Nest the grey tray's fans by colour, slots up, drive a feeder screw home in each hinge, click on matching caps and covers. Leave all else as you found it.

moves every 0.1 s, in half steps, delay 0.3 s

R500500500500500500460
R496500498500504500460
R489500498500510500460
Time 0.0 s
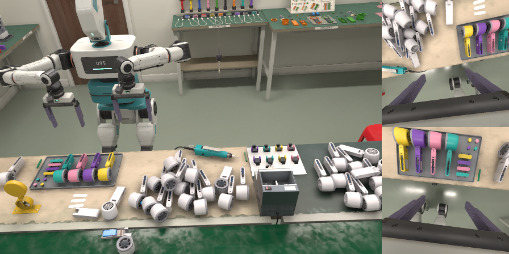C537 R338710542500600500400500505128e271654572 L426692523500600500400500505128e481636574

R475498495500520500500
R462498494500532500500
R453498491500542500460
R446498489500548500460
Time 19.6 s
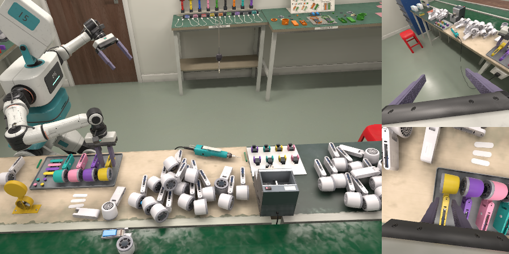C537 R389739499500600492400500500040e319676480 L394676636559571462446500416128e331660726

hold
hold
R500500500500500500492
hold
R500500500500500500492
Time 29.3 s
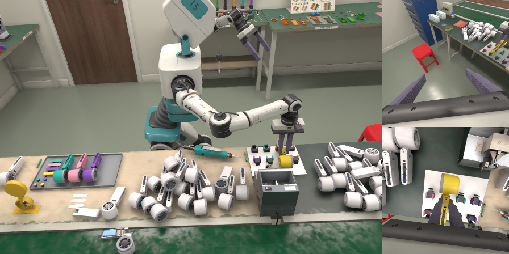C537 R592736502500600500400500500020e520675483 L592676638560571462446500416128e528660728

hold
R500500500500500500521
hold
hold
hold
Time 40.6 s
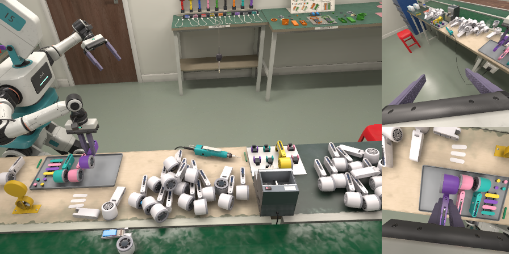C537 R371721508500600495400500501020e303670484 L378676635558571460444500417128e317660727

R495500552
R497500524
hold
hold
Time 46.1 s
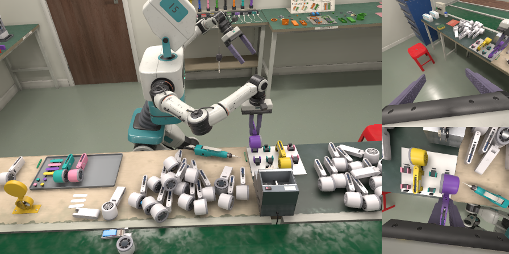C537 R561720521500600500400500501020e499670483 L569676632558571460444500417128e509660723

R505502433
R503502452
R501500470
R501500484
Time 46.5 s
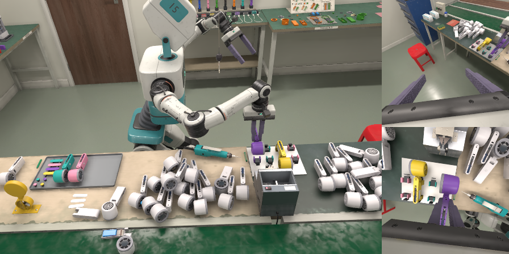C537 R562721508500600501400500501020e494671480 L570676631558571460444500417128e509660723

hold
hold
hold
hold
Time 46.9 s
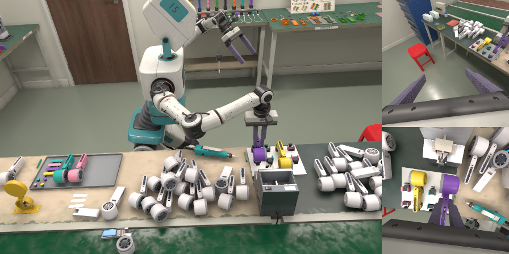C537 R563721502500600500400500501020e493671479 L570676632558571460444500417128e509660723

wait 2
R501512502500498500500
R501526502
R500544500
R498554501500498500500
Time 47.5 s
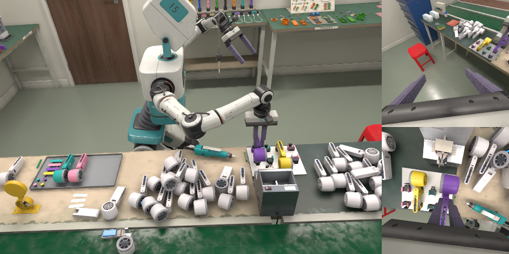C537 R563722502500600500400500501020e493671479 L570676632558571460444500417128e509660723

R498550501
R500540500
R500528500
R500518500
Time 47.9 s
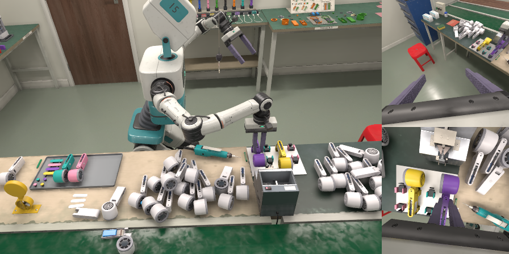C537 R563733503500600500400500499020e492675479 L570676631558571460444500417128e509660723

hold
R500500500
hold
hold
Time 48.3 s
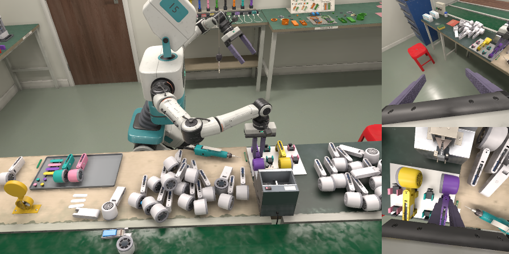C537 R563737502500600500400500499020e492677478 L570676631558571460444500417128e509660723

R500500500500500500521
hold
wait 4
R500492500
R500480500
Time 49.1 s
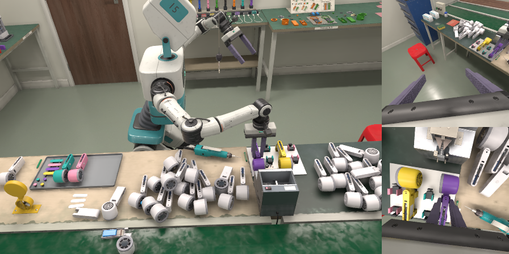C537 R563737502500600500400500499041e492677478 L570676632558571460444500417128e509660723

R501462504
R500440510
R498436528e517474510
R496454561e522476514
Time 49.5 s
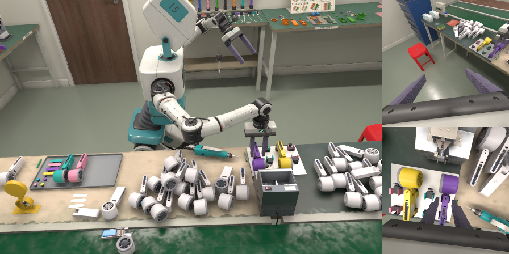C537 R563734502500600500400500499041e492675479 L570676632558571460444500417128e509660723

R495474581
R495482584
R495486571
R495490549
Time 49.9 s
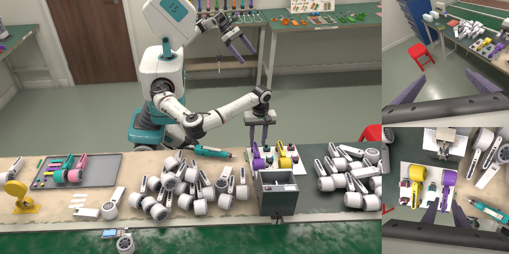C537 R562723512500600500400500499041e496671481 L570676632558571460444500417128e509660723

R496494527
R500498510
hold
hold
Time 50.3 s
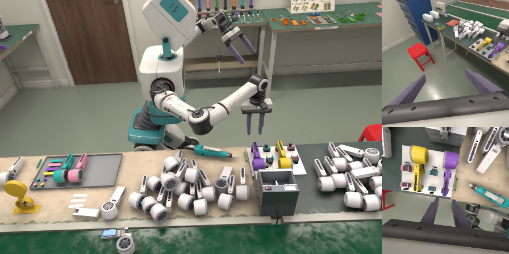C537 R561720525500600500400500499041e501670484 L570676632558571460444500417128e509660723

hold
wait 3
R502502499
hold
R500500500
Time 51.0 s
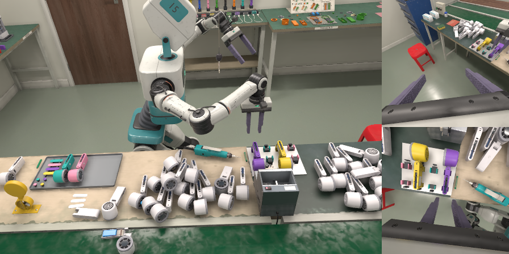C537 R561720526500600500400500499041e501670484 L570676632558571460444500417128e509660723

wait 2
B498500500
B493500500
B487500500
B481500500
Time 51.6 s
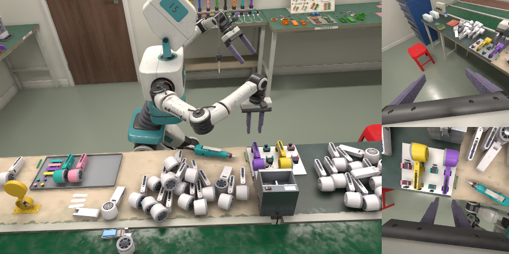C537 R561720526500600500400500499041e501670484 L569676632558571460444500417128e509660723

B476500500
B471500499
B466500499
B461500500
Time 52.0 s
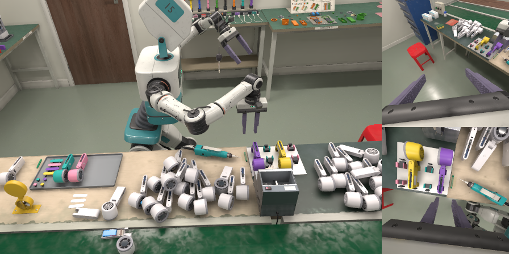C537 R555720526500600500400500499041e496670485 L563676632558571460444500417128e504660723

B457500500
B452500499
B448500499
B445500500
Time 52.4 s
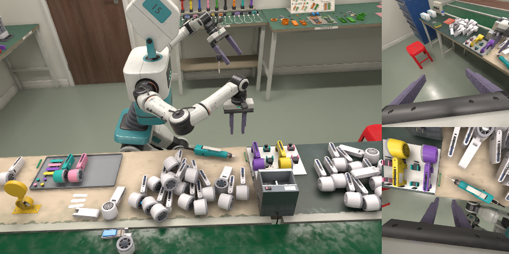C537 R537720526500600500400500499041e476670485 L545676632558571460444500417128e485660723

B442500500
B438500499
B435500499
B432500499
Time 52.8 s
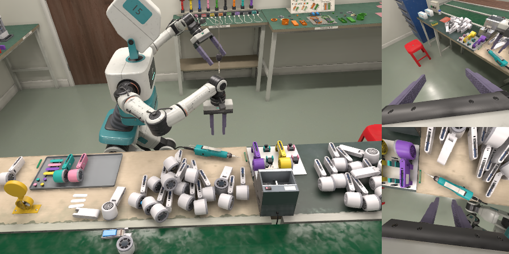C537 R513720526500600500400500500041e452670485 L522676632558571460444500417128e461660724

B431500499
B429500499
B428500500
B426500500
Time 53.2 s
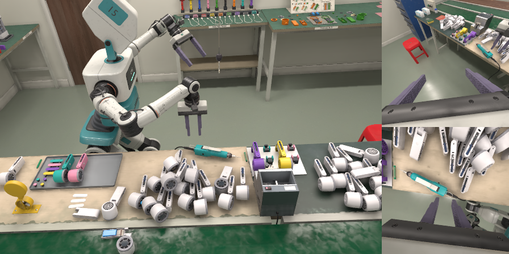C537 R483720527500600500400500500041e423670486 L492676632558571460443500418128e432660724

B426500499
B426500499
B426500499
B427500499
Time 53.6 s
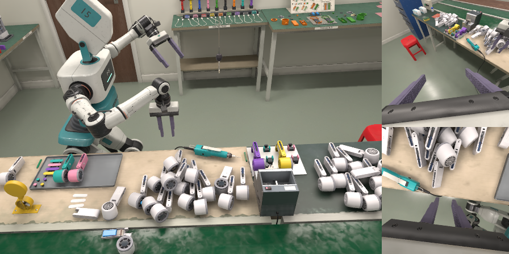C537 R451720527500600500400500500041e390670487 L460676633558571460443500418128e400660725

B428500499
B429500499
B431500499
B433500500
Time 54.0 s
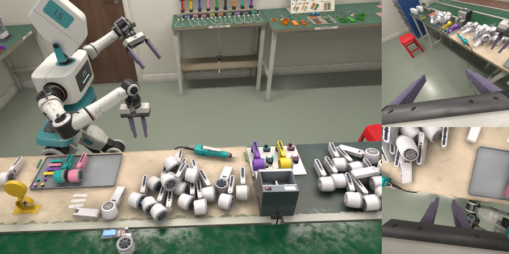C537 R419720528500600500400500500041e358670487 L428676634558571460443500418128e369660726

B436500500
B439500499
B442500499
B445500499
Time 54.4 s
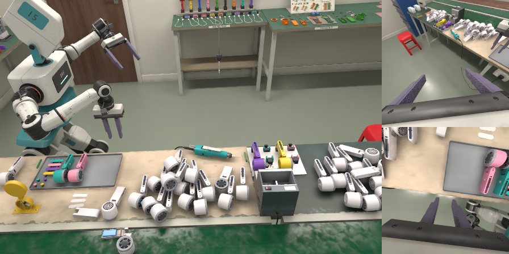C537 R389720529500600500400500501041e328670488 L399676634558571460443500418128e339660727

B449500500
B454500500
B458500500
B462501499
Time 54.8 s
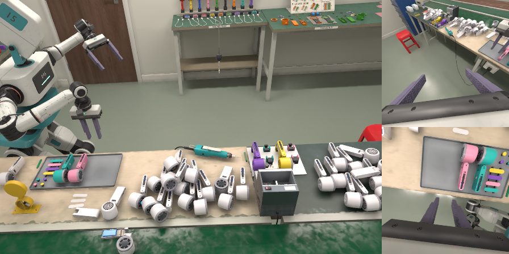C537 R365720529500600500400500501041e304670489 L374675635558571459443500418128e315660727

B467500499
B473500500
B478500500
B483500500
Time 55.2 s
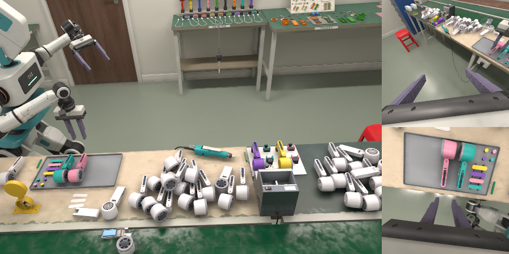C537 R349720530500600500400500501041e290670489 L359675635558571459442500418128e302660728

B488500500
B493500500
hold
hold
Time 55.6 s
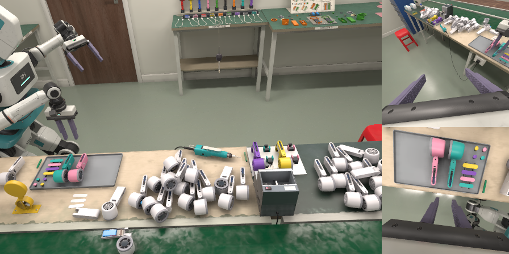C537 R340720530500600500400500501041e279670490 L350675636558571459443500418128e291660728

hold
hold
hold
R499504484
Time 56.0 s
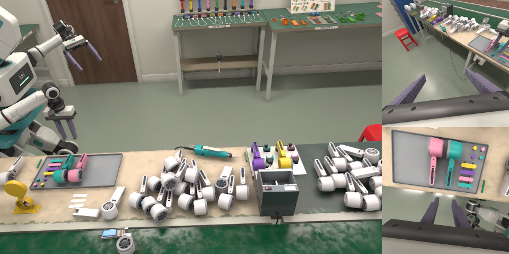C537 R340720530500600500400500501041e278670490 L349676636558571459442500418128e290660728

R498508462497500499500
R498516433494500499500
R499520411493498500500
R499522399493498500500
R498522402493498500500
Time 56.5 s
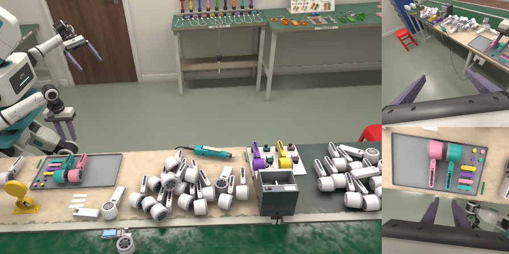C537 R339721526500600499400500501041e277671489 L349676636558571459442500418128e290660728

R497518425493500500500
R498510451
R499504477
hold
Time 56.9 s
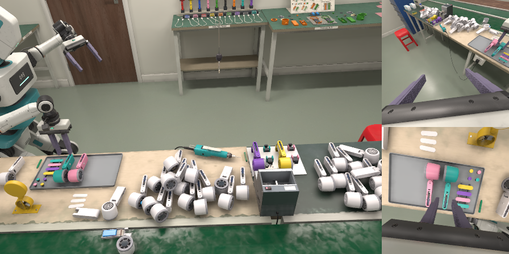C537 R339726506500600495400500500041e270673484 L349676636558571459442500418128e290660728

hold
hold
hold
hold
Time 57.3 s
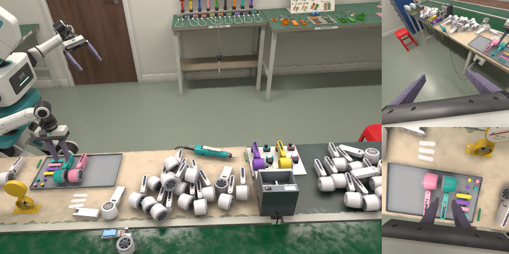C537 R338727499500600493400500500041e268673483 L349676636558571459442500418128e290660728

hold
R500512500
R500526500498500501500
R499542498
R499550498
R499544498
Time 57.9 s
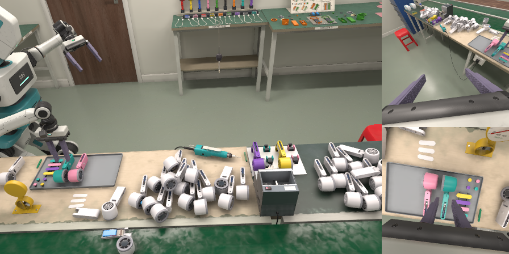C537 R338730499500600492400500500041e268674483 L349676636558571459442500418128e290660728

R500530500
R501516502
hold
R500500500
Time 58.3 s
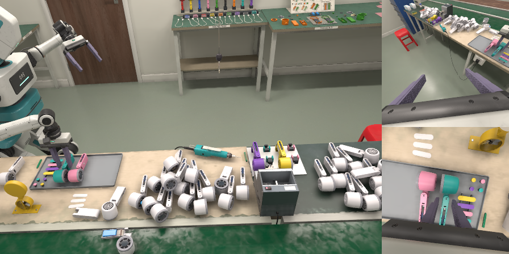C537 R338739499500600492400500500041e267677483 L349676636558571459442500418128e290660728

R500498500500500500492
hold
R500500500
R500500500500500500492
hold
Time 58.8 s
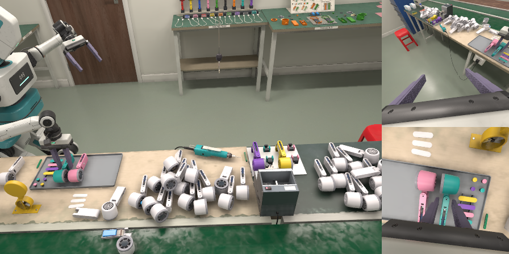C537 R338739499500600492400500500035e267677483 L349676636558571459442500418128e290660728

R500500500500500500492
hold
R500500500500500500492
hold
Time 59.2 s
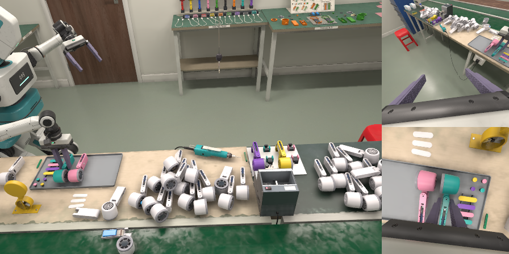C537 R338739499500600492400500500020e267677483 L349676636558571459442500418128e290660728

R500500500500500500492
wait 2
R500484500
R500462500
R500430500e505472504
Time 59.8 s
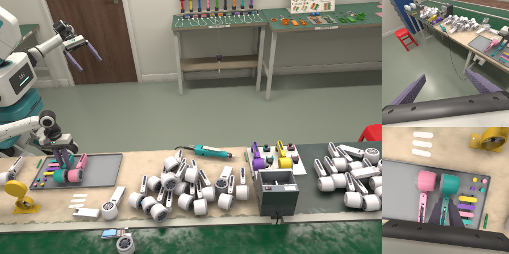C537 R338739499500600492400500500019e267677483 L349676636558571459442500418128e290660728

R500412507
R503428544503500501500
R507460580507500500500
R510482600507500500500
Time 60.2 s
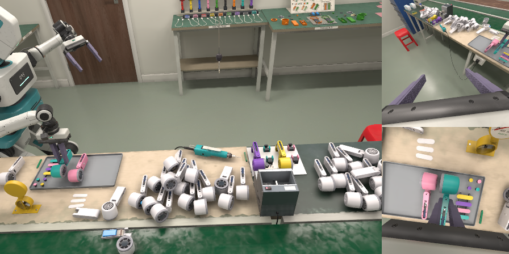C537 R338729499500600492400500500019e267674483 L349676636558571459442500418128e290660728

R509492601508500502500
R507498580507500500500
R505498553506500498500
R503500525
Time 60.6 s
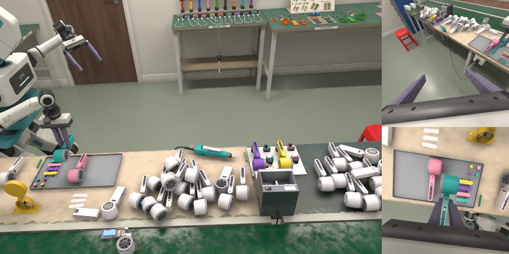C537 R340720519499600497400499500019e276671488 L349676636558571459442500418128e290660728

R500500507
hold
hold
hold
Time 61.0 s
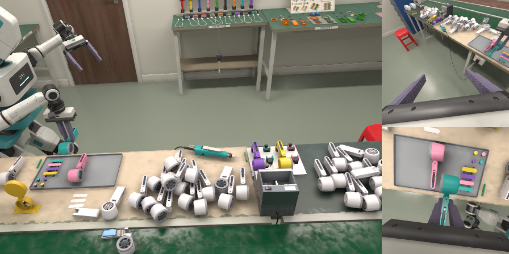C537 R341720526500600500400500500019e278671489 L349676636558571459442500418128e290660728

B501500500
B505500500
B510500500
B515500500
B520500500
B525500501
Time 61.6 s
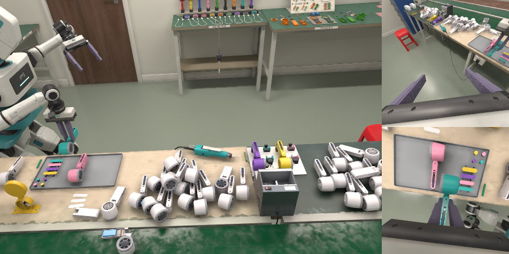C537 R341720526500600500400500500019e279671489 L350675636558571459442500418128e291660728

B529500501
B534500500
B538500500
B543500501
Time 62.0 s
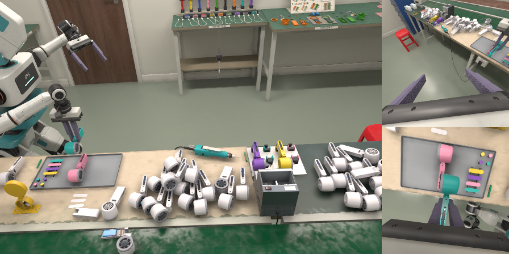C537 R351720526500600500400500500019e290671489 L360676636558571459443500418128e302660728

B547500501
B550500501
B554500500
B557500500
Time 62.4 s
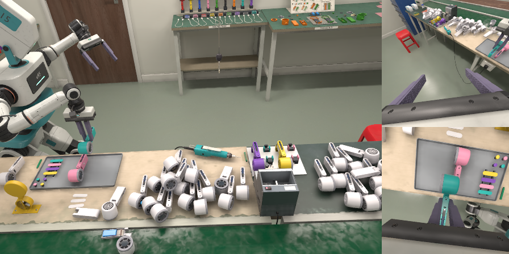C537 R369720526500600500400500500019e309671488 L377675635558571460443500418128e321660727

B561500501
B564500501
B566500501
B568500501
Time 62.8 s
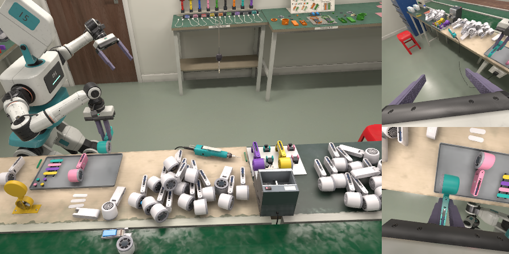C537 R393720525500600500400500500019e334671488 L401676634558571460443500418128e345660727

B570500501
B571500501
B573500501
B574500501
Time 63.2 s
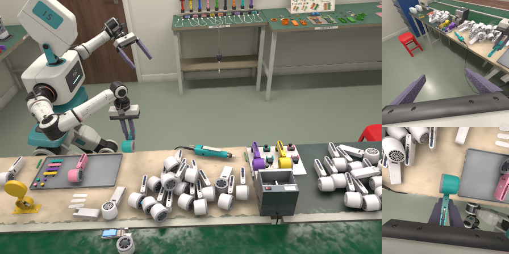C537 R419720524500600500400500499019e356671487 L427676634558571460443500418128e367660726

B574500501
B574500501
B575500501
B574500501
